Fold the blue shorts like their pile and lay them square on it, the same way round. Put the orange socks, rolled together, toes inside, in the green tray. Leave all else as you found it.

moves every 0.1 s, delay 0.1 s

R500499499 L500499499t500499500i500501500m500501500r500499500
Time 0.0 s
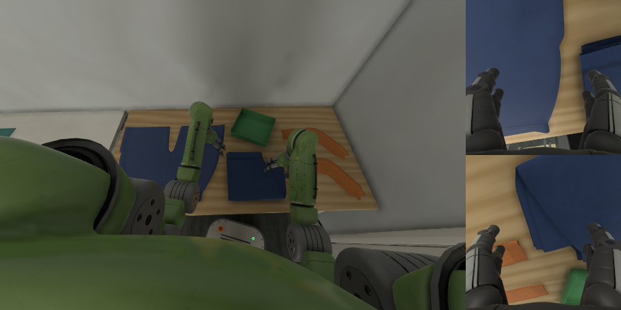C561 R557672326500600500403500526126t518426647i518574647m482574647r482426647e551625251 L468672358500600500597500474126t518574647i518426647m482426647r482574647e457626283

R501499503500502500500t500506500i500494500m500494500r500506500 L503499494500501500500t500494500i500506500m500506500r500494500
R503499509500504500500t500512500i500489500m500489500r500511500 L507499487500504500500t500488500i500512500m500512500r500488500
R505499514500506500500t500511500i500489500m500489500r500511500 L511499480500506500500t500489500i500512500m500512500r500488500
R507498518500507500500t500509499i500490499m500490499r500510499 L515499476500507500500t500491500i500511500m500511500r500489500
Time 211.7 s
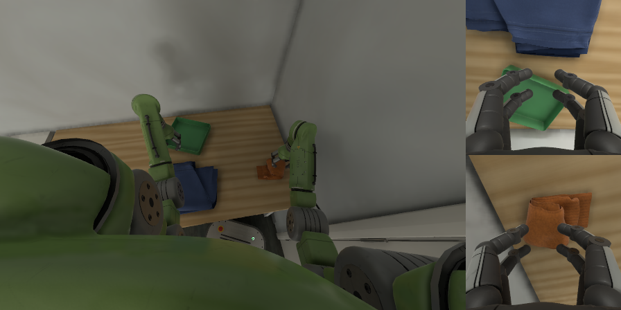C561 R559676338496600500400496505042t518471647i518529647m482529646r482471646e553626263 L424658352499600500401499484032t518524647i518476646m482476646r482524646e447618282

hold
R500500499
R500501499
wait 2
R500499499
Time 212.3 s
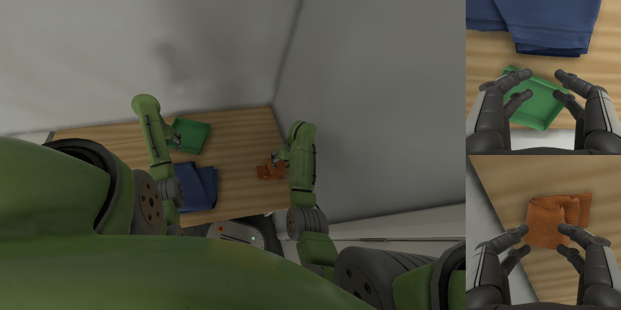C561 R559676338496600500400496505042t518471647i518529647m482529646r482471646e553626263 L424658352499600500401499484032t518524647i518476646m482476646r482524646e447618282

hold
R501501498500501500500
R504504496500503501500
R507507494500505501500
R509509494500507501500
R508511495500507501500
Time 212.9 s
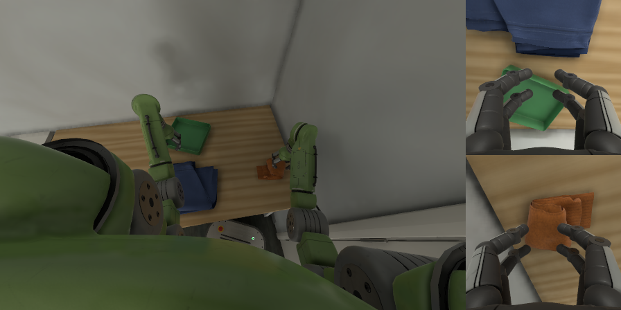C561 R561678337495600500401495510042t518471647i518529647m482529646r482471646e553627261 L424658352499600500401499484032t518524647i518476646m482476646r482524646e447618282

R506513496501506501500
R504515497501505501500
R503516498500504501500
R502516499500503501500
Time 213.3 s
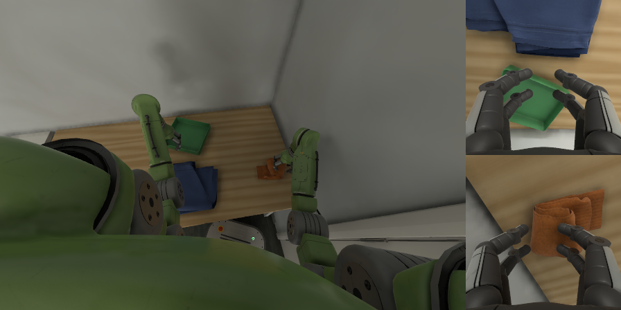C561 R563684336494600501402494519042t518471647i518529647m482529646r482471646e554630260 L424658352499600500401499484032t518524647i518476646m482476646r482524646e447618282

R501515499
R500514499
R500512499
R500508499
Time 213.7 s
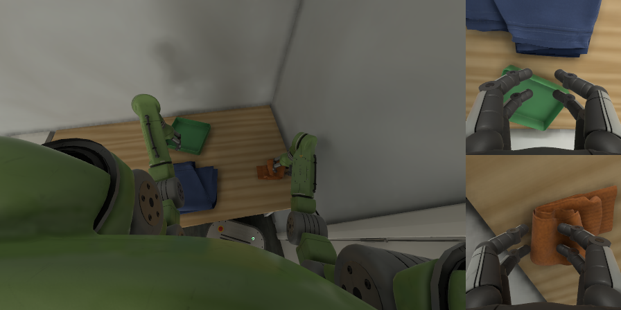C561 R563690336493600501402493521041t518471647i518528646m482528646r482471646e554631260 L424658352499600500401499484032t518524647i518476646m482476646r482524646e447618282

R501506498m500501501
Ri500502501m500502501
hold
Rm500502501
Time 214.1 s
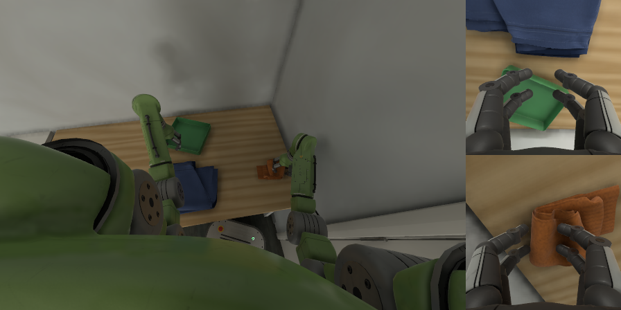C561 R564691337492600502402492520042t518471647i518529646m482528646r482471646e554631260 L424658352499600500401499484032t518524647i518476646m482476646r482524646e447618283

hold
R500505499500500499500t500505500i500497501m500497501r500504500
R499506499500500500500i500496501m500496501
R499506499t500505500r500504500
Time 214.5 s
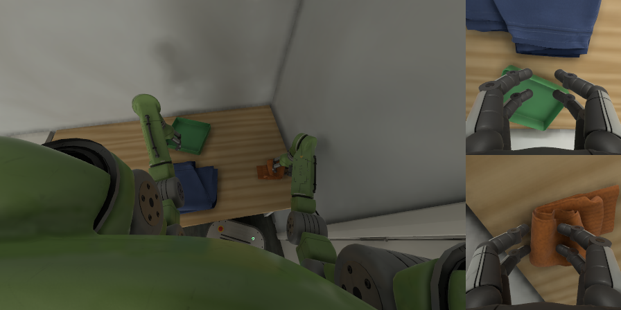C561 R563691337491600502403491520036t518475647i518527646m482526646r482473646e555632260 L424658352499600500401499484032t518524647i518476646m482476646r482524646e447618283

R499506499500501500500t500505500i500497501m500496500r500504500
R498506499t500505500i500497501m500496500r500504500
R498506499500500500500t500505500i500497501m500496501r500504500
R498506499t500505500i500497501r500504500
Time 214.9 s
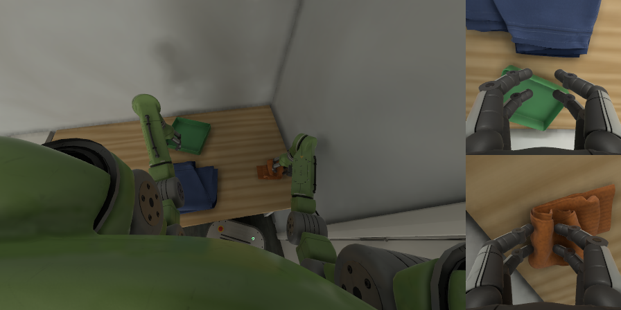C561 R562691337489599502403489521026t518480647i518522645m482521646r482477646e555632260 L424658352499600500401499484032t518524647i518476646m482476646r482524646e447618283

R498506499500500500500t500505500i500497501m500497501r500504500
R498506499500500501500t500506499m500496500r500504500
R498506499t500506499i500498501m500496500r500504500
R497506499t500506500i500498502m500497501r500505500
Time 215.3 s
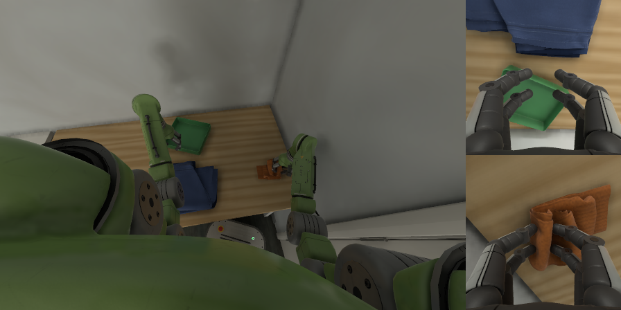C561 R561691337487599503403487521017t518485647i518519645m482517646r482481647e555632260 L424658352499600500401499484032t518524647i518476646m482476646r482524646e447618283

R497506499500500500500m500497501r500505500
R497507499500500501500t500505500i500498502m500497501r500505500
R497507499t500506499i500497501m500496500r500506499
R497507498t500507499i500497501m500496500r500506499
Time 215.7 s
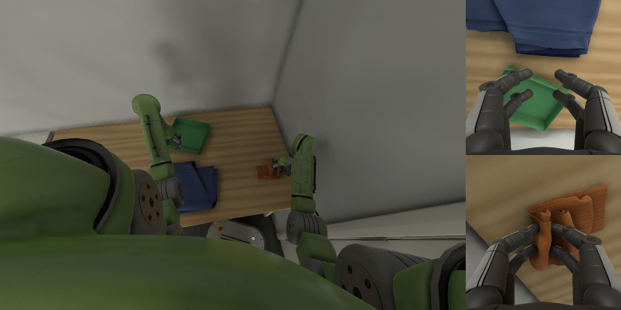C561 R560691338486599503403486520010t518489647i518515646m482514646r482484647e554632260 L424658352499600500401499484032t518524647i518476646m482476646r482524646e447618283

R497507498499500500500t500502499i500502501m500496500r500506499
Rt500501499r500506500
R498507498m500496501
R498507498t500503499m500501500r500503499
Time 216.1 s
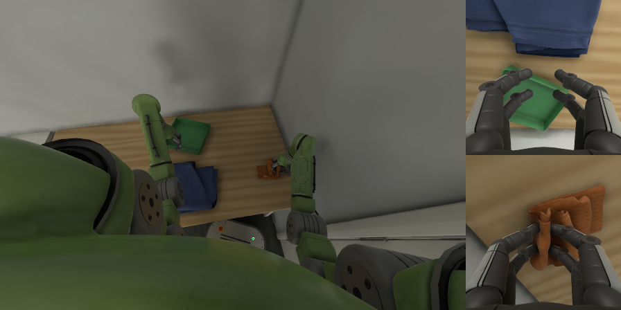C561 R559691338486599503403486521011t518488647i518515645m482512647r482485648e554632260 L424658352499600500401499484032t518524647i518476646m482476646r482524646e447618283

Rt500513494i500488496m500486494r500517492
Rt500523488i500474487m500472484r500531482
Rt500529483i500465480m500464477r500539475
hold
R499505497500500500500m500467479
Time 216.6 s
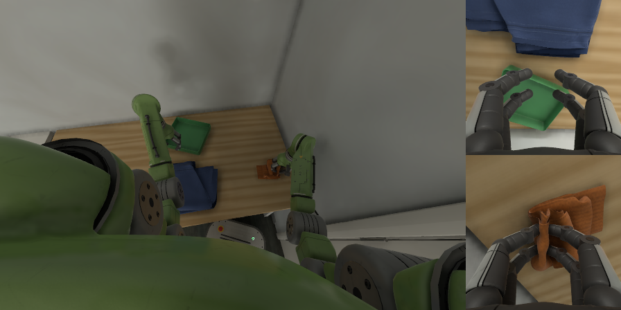C561 R559691338486599503403486521005t518492646i518512643m482508644r482489646e554632260 L424658352499600500401499484032t518524647i518476646m482476646r482524646e447618282

Ri500468482
hold
hold
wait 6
R498502498499500497500
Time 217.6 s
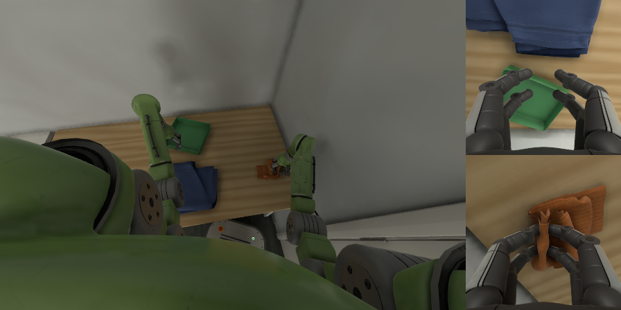C561 R559691338486599503403485521004t518492646i518512643m482508644r482489646e554632260 L424658352499600500401499484032t518524647i518476646m482476646r482524646e447618282

R497499498499499493500
R496496498500499490500
R496493498500499488500
R495491498500498487500
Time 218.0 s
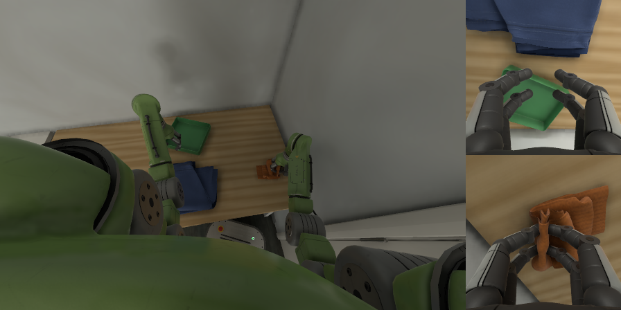C561 R559690337496600503402496520004t518492646i518512643m482508644r482489646e552632259 L424658352499600500401499484032t518524647i518476646m482476646r482524646e447618282

R495490498500498485500
R495490498501498484500
R494491498501498483500
R494491498501498483500
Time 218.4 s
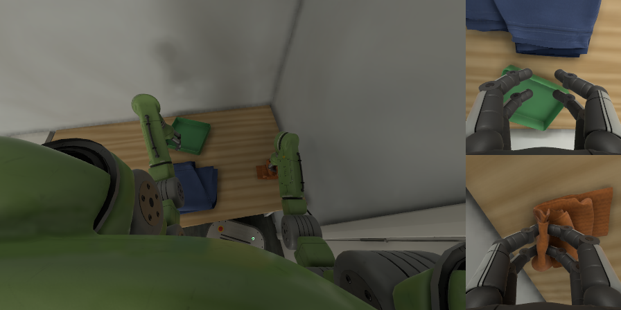C561 R557686337518598504403517517004t518492646i518512643m482508644r482488646e548631257 L424658352499600500401499484032t518524647i518476646m482476646r482524646e447618282

R494491499501498484500
R494493498502498484500
R493494498502497483500
R493495498501497483500
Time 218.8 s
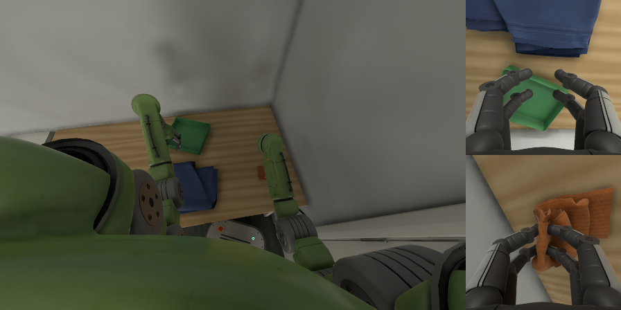C561 R555682336541591507410540515004t518491647i518511643m482507644r482488646e545631257 L424658352499600500401499484032t518524647i518476646m482476646r482524646e447618282

R493495498502497483500
R492495498502496484500m500469480
R491496498502496484500
R491496498502496484500
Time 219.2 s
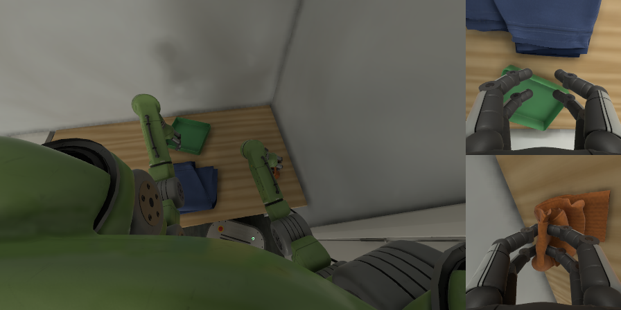C561 R552680336561578512421560512004t518491647i518511643m482507644r482488646e541631257 L424658352499600500401499484032t518524647i518476646m482476646r482524646e447618282

R491497497503495484500
R490498497503495484500
R489500497502495485500
R487501497500493486500
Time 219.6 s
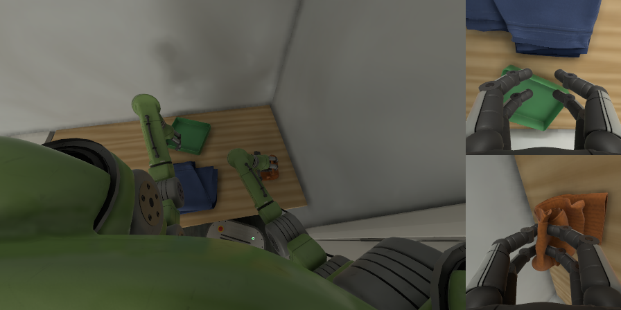C561 R548678336577561519437577510003t519491647i518510642m482507643r482488646e537631257 L424658352499600500401499484032t518524647i518476646m482476646r482524646e447618282

R486504496498491487500
R485506496497490489500
R485507496497490490500e492499500
R486506497495491494500
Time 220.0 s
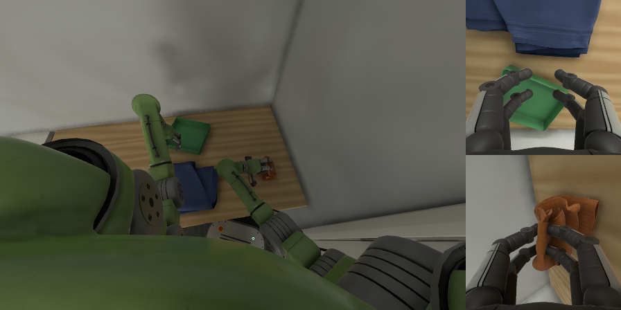C561 R542680335584547528451587500003t519491647i518510642m482507643r482488646e533632257 L424658352499600500401499484032t518524647i518476646m482476646r482524646e447618282

R489506496493492498500
R490506497493493501500
R491506498494494502500
R493505498495495502500
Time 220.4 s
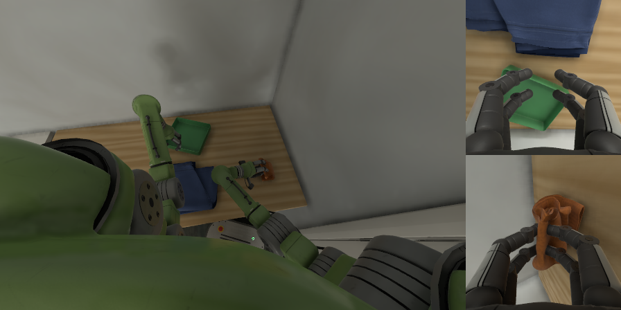C561 R537683334582547533455588487003t519491647i518510642m482507643r482488646e533632256 L424658352499600500401499483032t518524647i518476646m482476646r482524646e447619282

R495505498495496501500
R497503498
R499501499499499500500
hold
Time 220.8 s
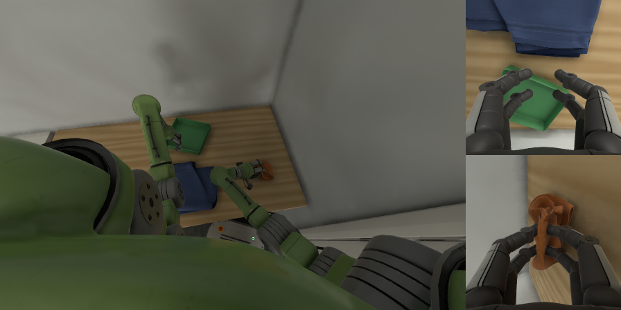C561 R535685334580550534454587480003t519491647i518510642m482507643r482488646e532632256 L424658352499600500401499484032t518524647i518476646m482476646r482524646e447619282

R501499499
hold
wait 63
R499500498499500502500
R497501497499500504500
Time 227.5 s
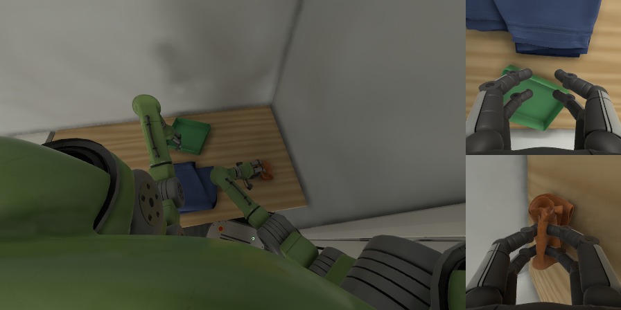C561 R534685334579551534453586479003t519491647i518510642m482507643r482488646e533632256 L424658352499600500401499484032t518524647i518476646m482476646r482524646e447619282

R497501497498500505500
R497502497498500505500
R497502498498500505500
R497502498498500505500
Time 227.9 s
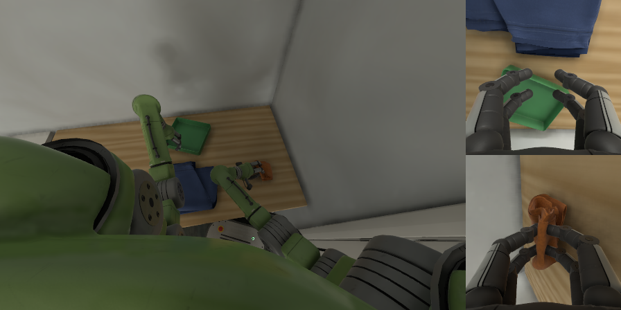C561 R533686333575557533447582477003t519491647i518510642m482507644r482488646e533632255 L424658352499600500401499484032t518524647i518476646m482476646r482524646e447619282

hold
R500500499
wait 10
Rt499524485i500473486m500472483r500533479 Lt500506500i500495500m500495500r500506500
Rt499505495i500492497m500493496r500513492 Lt500511500i500489500m500489500r500512500
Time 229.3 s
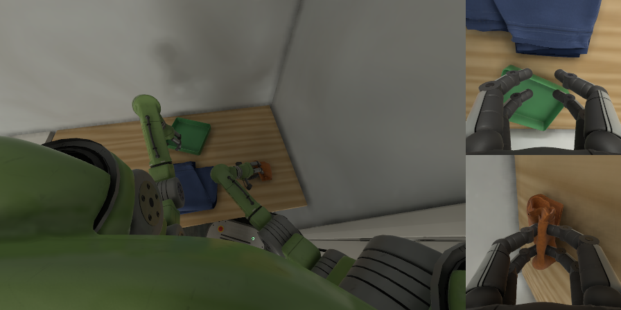C561 R532687333574560532445580476003t519491647i518510642m482507644r482488646e534632255 L424658352499600500401499484032t518524647i518476646m482475646r482524646e447619282

R501499499t499479500i500519504m500521503r500484500 Lt500516500i500484500m500484500r500516500
R501499500500499501500t500470500i500531504m500533503r500471500e500501500 Lt500517500i500482500m500482500r500518500e500496499
Rt500469500i500534503m500535502r500468501 Lt500518500i500481500m500482500r500518500
R501499499t500484499i500519500m500521500r500480500 L502499499t500518500i500481500m500482500r500519500
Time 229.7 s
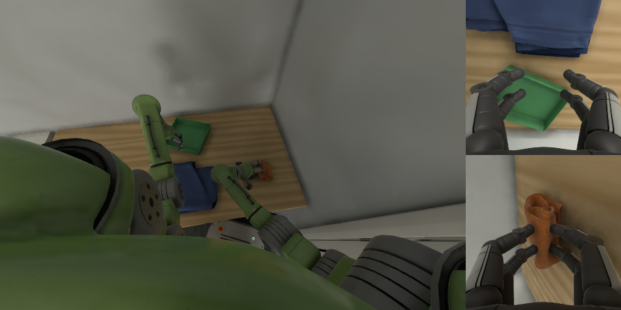C561 R532687333573560532445580476047t519468647i518530647m482529647r482471647e534632254 L424659352499600500401499484069t518543647i518458646m482458647r482542647e448618282

R501498498t500496500i500506500m500507500r500493500 Li500487500r500513500
R500497498
R499496499499500501500m500499500r500501500
R499495499i500499500 L501499499
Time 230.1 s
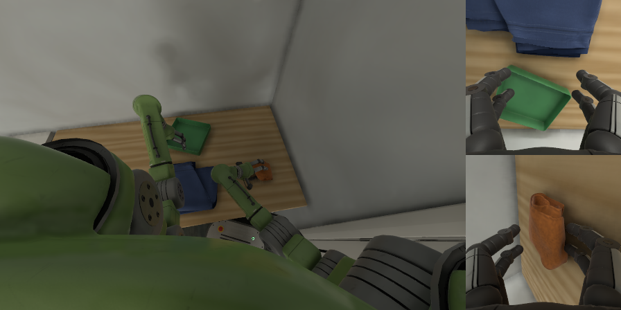C561 R532686333573560532445580476067t519459647i518542647m482542647r482458647e534632254 L425659352499600500401499484099t518558647i518443647m482443647r482557647e448618282

R499494498500500502500
R498493498500500502500 L502499500
R498491498498501504500 L503499500
R498490498497502507500 L504499500
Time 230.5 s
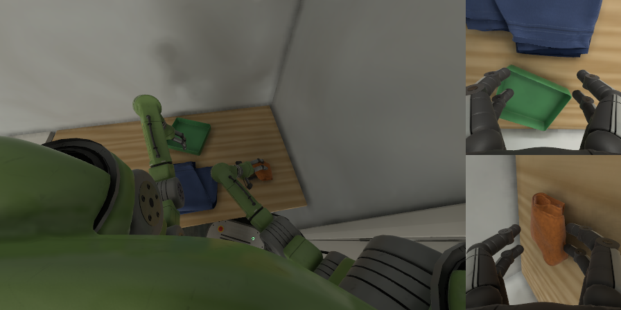C561 R531684333571563532442578475066t519459647i518541647m482541647r482459646e535632254 L425659352499600500401499484099t518558647i518443647m482443647r482557647e448618282

R499488498496502509500 L505499500
R499486498496502510500 L506499501
R500486498496502511500 L508499501
R501486498496502511500 L510499501
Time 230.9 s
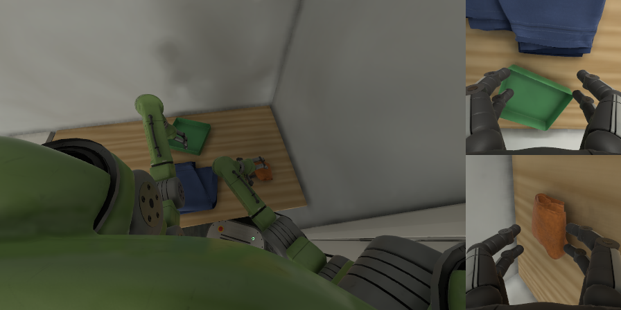C561 R530679332562574526432567472066t519459647i518541647m482541647r482459646e537630253 L427659353499600500401499483099t518558647i518443647m482443647r482557647e448618282

R503487495495503512500 L513500501
R505487492495503513500 L516500502500500499500
R507487489495503513500 L520500503
R509488486495503513500 L522499503
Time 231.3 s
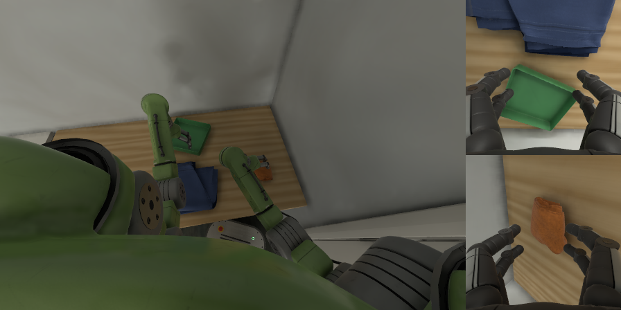C561 R531674329548586518419552471066t519459647i518541647m482541647r482459646e540628251 L433659354500600500401500484099t518558647i518443647m482443647r482557647e450617282

R509489485496503513500 L525500503
R509490484496503512500 L528500503
R509493483496503511500 L531500503501500500500
R509495482496503510500 L533500503
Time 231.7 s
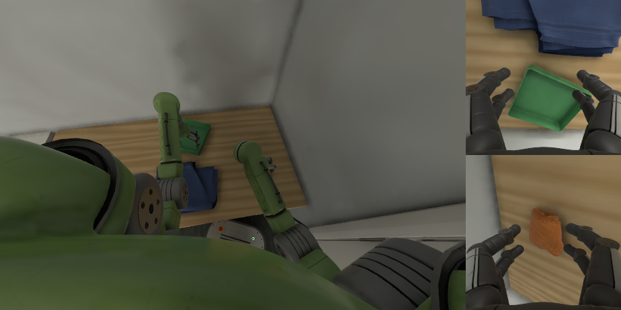C561 R534670323532594511410534472066t519459647i518541647m482541647r482459646e545627246 L444659356500600500401500484099t518558647i518443647m482443647r482557647e452617282

R509496480497503509500 L538501502
R509497477497504508500 L544502500
R510498475497504508500 L550503498
R511497475498503508500 L554503496
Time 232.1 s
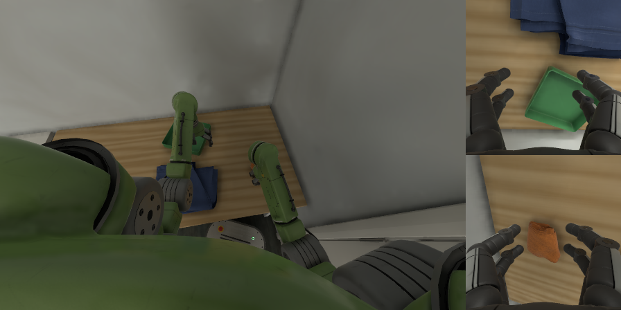C561 R537668314519598505405520475066t519459647i518541647m482541647r482459646e549626238 L461660357499600500401499484099t518558647i518443647m482443647r482557647e456616282

R510498474498503507500 L555503495
R509499474498503507500 L554504494
R508499476498503507500 L551505493
R507499478498503506500 L547505492
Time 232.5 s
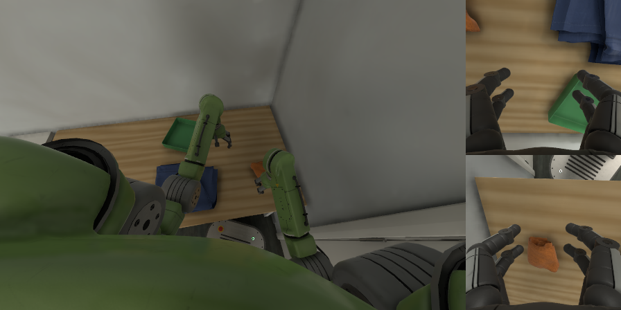C561 R541668304508600503403508479066t519459647i518541647m482541647r482459646e551626228 L484662355499600500401499484099t518558647i518443647m482443647r482557647e462615284

R505500480498502504500 L543504491
R505500481499501502500 L541504490
R504500482500501501500 L540505489
R504500482500502501500 L539505487
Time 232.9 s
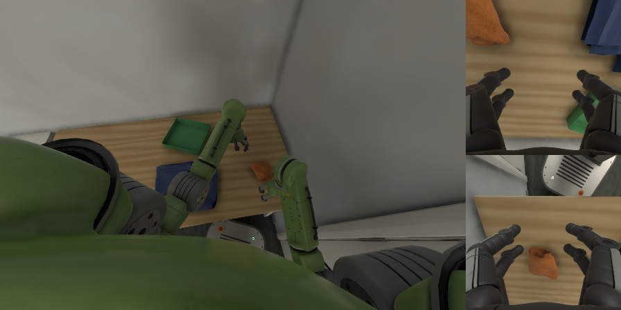C561 R543667296502600501402502481066t519459647i518541647m482541647r482459646e551625220 L503664352499600500401499484099t518558647i518443647m482443647r482557647e468614285

R504500483 L538505486
R504500484499501501500 L536505485
R503501485499501501500 L534506484
R503500486 L532505484
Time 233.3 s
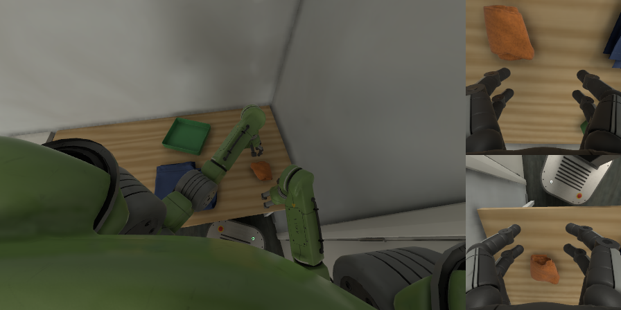C561 R545668289501600500401501483066t519459647i518541647m482541647r482459646e551625214 L519667346499600500401499484099t518558647i518443647m482443647r482557647e473614285

R502500487500501500500 L528505484
R501500489500501501500 L524504485
R501501491 L520503487
R501501494500501500500 L515503488
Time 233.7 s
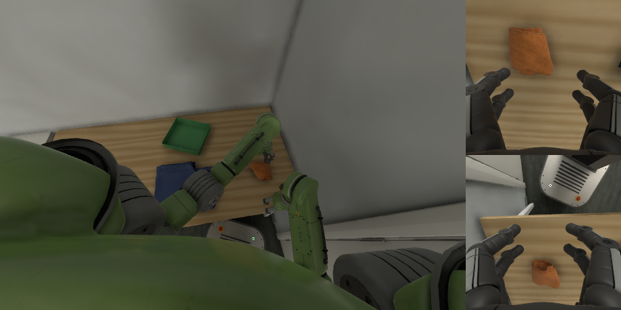C561 R546668284500600500401500485066t519459647i518541647m482541647r482459646e551624209 L531669340500600500401500484099t518558647i518443647m482443647r482557647e478613285

R500500496 L508502493
L502500498
hold
hold
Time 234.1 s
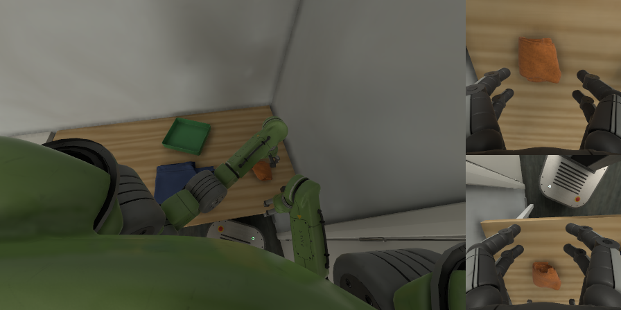C561 R546668283500600500401500485066t519459647i518541647m482541647r482459646e551624208 L534670338500600500401500484099t518558647i518443647m482443647r482557647e479613284

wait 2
R498499500 L498499499
L497500499
hold
L499499499
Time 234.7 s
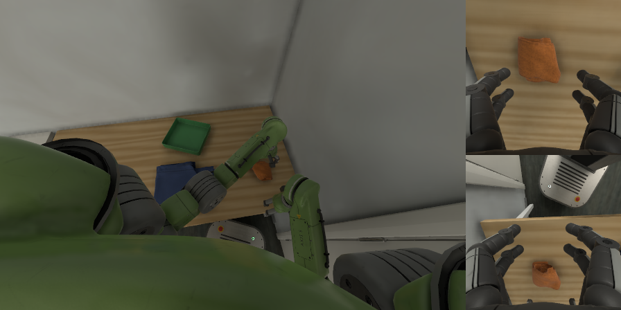C561 R546668283500600500401500485066t519459647i518541647m482541647r482459646e551624208 L534670338500600500401500484099t518558647i518443647m482443647r482557647e478614284

hold
Le501505501
L501503498
L503507496500498500500
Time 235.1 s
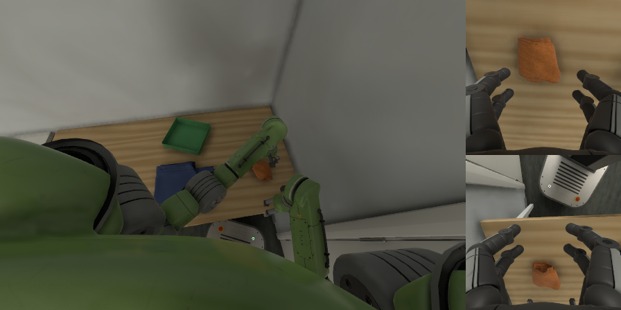C561 R546667283500600500401500485066t519459647i518541647m482541647r482459646e551623208 L534669337500600500401500484099t518558647i518443647m482443647r482557647e478614284

L504509495500497500500
L505512494500497500500
L505515494500496500500
L504518495500496500500
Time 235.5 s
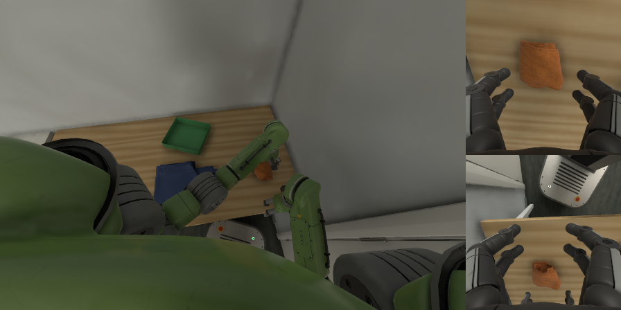C561 R546667283500600500401500485066t519459647i518541647m482541647r482459646e551623208 L536675335500600500402500479099t518558647i518443647m482443647r482557647e479616284

L503519496500496499500
L502519496
L502519497500498500500
L501519498
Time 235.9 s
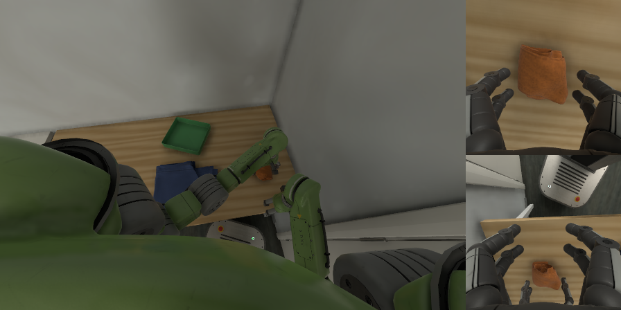C561 R546667283500600500401500485066t519459647i518541647m482541647r482459646e551623208 L538683334500600500403500474099t518558647i518443647m482443647r482557647e480618284

L500518499
L499516499
L499513499
L499511499
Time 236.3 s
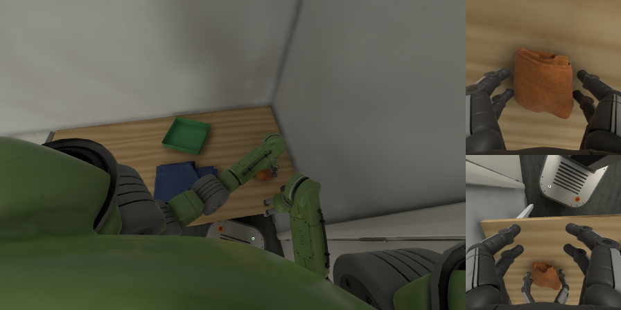C561 R546667283500600500401500485066t519459647i518541647m482541647r482459646e551623208 L538690334499600500403499474099t518558647i518443647m482443647r482557647e480620284

L499507499
hold
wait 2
Lt500496500i500502500m500502500r500498500
L500500500t500490500i500508500m500508500r500492500
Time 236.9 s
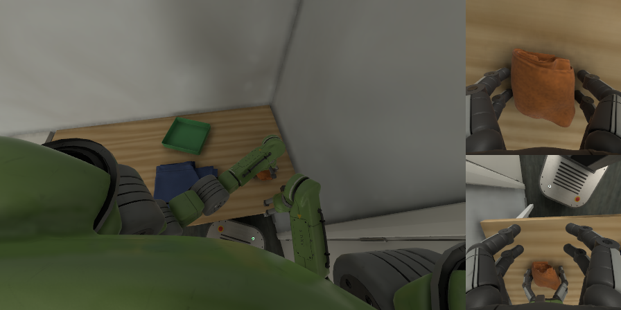C561 R546667283500600500401500485066t519459647i518541647m482541647r482459646e551623208 L538692334500600500403500474098t518557647i518443647m482443647r482557647e480621284

L501500500t500487500i500512500m500512500r500488500
Li500512500m500512500r500488500
L500499500i500512500m500512500r500488500
L500499500t500497500i500512500m500512500r500488500
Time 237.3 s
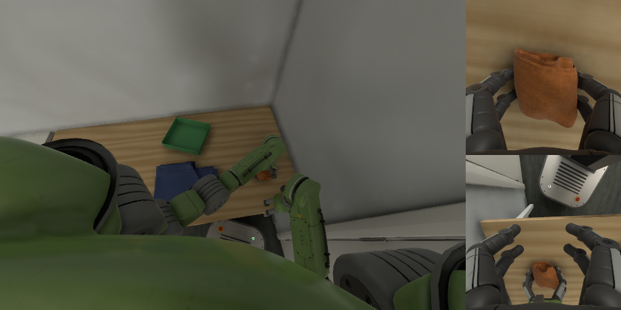C561 R546667283500600500401500485066t519459647i518541647m482541647r482459646e551623208 L538692334500600500403500474072t518545647i518456647m482456646r482544647e480621284

L501499500t500496500i500512500m500512500r500488500
Lt500494500i500512500m500512500r500488500
L500500499t500491500i500512500m500512500r500488500
L500500499t500488500i500505500m500505500r500495500
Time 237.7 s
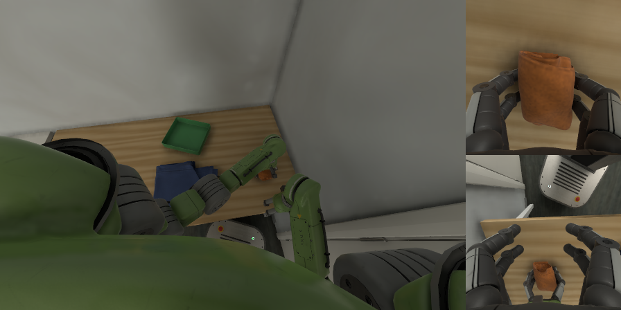C561 R546667283500600500401500485066t519459647i518541647m482541647r482459646e551623208 L539692334500600500403500474052t518538647i518470647m482470647r482530647e481621284

L501499500t500488500i500505500m500505500r500495500
L501499500t500498499i500504499m500504499r500495499
Lt500496499i500512498m500512498r500488498
L500500500t500493498i500517496m500517496r500483496
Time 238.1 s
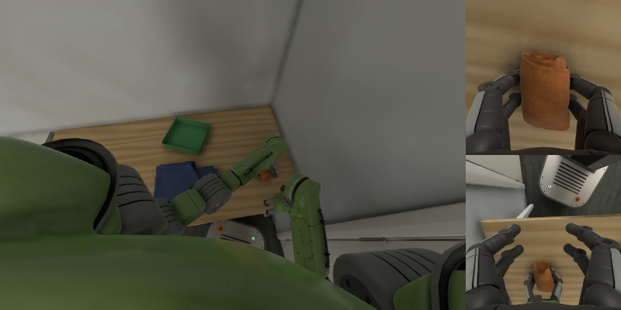C561 R546667283500600500401500485066t519459647i518541647m482541647r482459646e551623208 L539692334500600500403499474038t518530646i518476646m482475646r482524646e481621285

L501499500t500491498i500515496m500515496r500485496
Lt500492499i500511497m500512497r500487497
L501499499t500497500i500504500m500507499r500493499
L501500500i500501501m500504500r500495500
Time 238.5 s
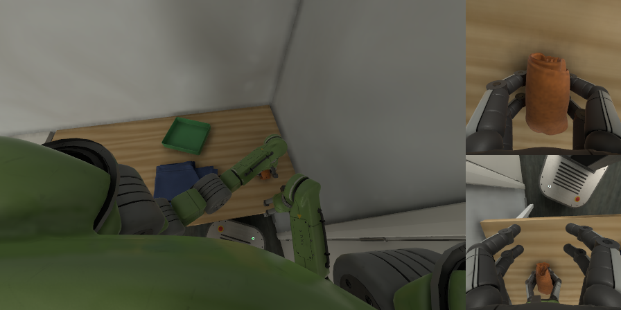C561 R546667283500600500401500485066t519459647i518541647m482541647r482459646e551623208 L540692334500600500403499474017t518521645i518489644m482484645r482516645e482621285

Li500500501r500496499
L500500500t500501501i500500501m500503500r500496500
Li500499501m500502500r500497500
L501499499
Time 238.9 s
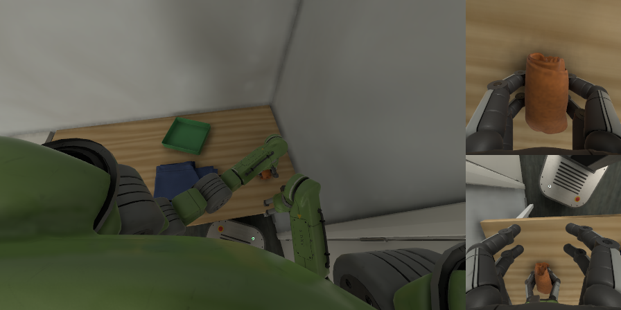C561 R546667283500600500401500485066t519459647i518541647m482541647r482459646e551623208 L540692335500600500403500474020t518523646i518486646m482483646r482517647e482620285

Lr500497499
L501500500
Lm500502500r500497499
Li500499500
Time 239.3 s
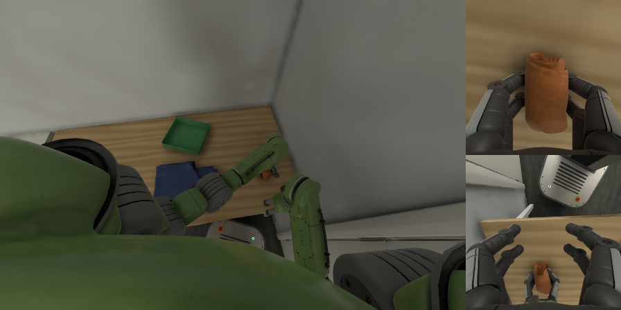C561 R546667283500600500401500485066t519459647i518541647m482541647r482459646e551623208 L541692335500600500403499474022t518523646i518485646m482482647r482517647e483620286

hold
Lr500498499
Lt500501500
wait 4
L500495499500499499500
L500491500
L499487500
